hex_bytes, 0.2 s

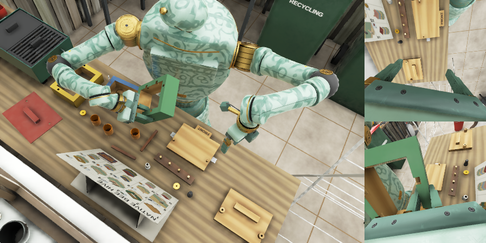R -62 927 511, 79 61 1, -13 18 -97, 22. L 244 845 379, 0 100 0, 79 0 61, 110. Base. Camera 1175, 6 88 47, 100 -7 0

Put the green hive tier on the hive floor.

9C984C95F8C580E54DFF77FB801803800800800000800800800
